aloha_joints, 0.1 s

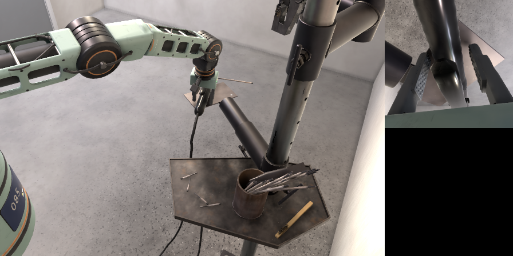R joints -18 86 16 30 -14 63 -35, 738 304 95, 1 7 -100, -87 49 3, 51. Torso joints 383. Camera 458 -538 818, 20 69 -70, 96 -27 1
[-0.316, 1.499, 0.281, 0.529, -0.242, 1.099, -0.618, 0.64, 0.383]

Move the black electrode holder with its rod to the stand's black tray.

[-0.317, 1.502, 0.282, 0.521, -0.242, 1.103, -0.619, 0.14, 0.383]
